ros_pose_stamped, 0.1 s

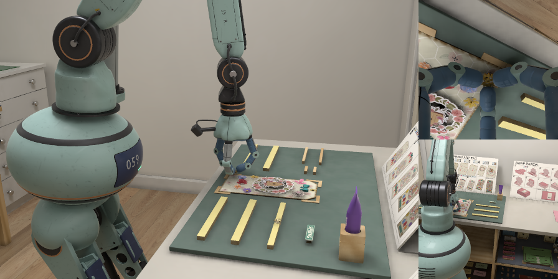R 334 52 26, 1 0 -100, 5 100 0, 13, tips 0 -15 132, 13 7 132, -13 7 133. Base. Camera 588 -985 446, -28 91 -30, 96 28 -2
pose: {position: {x: 0.3339, y: 0.0516, z: 0.0264}, orientation: {x: 0.023, y: 1.000, z: -0.001, w: 0.003}}
gripper: {position: 0.0133}
thumb: {thumb_x: 0.0000, thumb_y: -0.0152, thumb_z: 0.1323}
index: {index_x: 0.0130, index_y: 0.0068, index_z: 0.1324}
middle: {middle_x: -0.0125, middle_y: 0.0066, middle_z: 0.1335}
base: {forward: 0.0000, left: 0.0000, turn_left: 0.000}

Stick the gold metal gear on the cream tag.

pose: {position: {x: 0.3347, y: 0.0527, z: 0.0244}, orientation: {x: 0.032, y: 0.999, z: -0.001, w: 0.003}}
gripper: {position: 0.0000}
thumb: {thumb_x: 0.0000, thumb_y: -0.0137, thumb_z: 0.1313}
index: {index_x: 0.0104, index_y: 0.0056, index_z: 0.1310}
middle: {middle_x: -0.0094, middle_y: 0.0048, middle_z: 0.1319}
base: {forward: -0.0001, left: 0.0002, turn_left: 0.000}
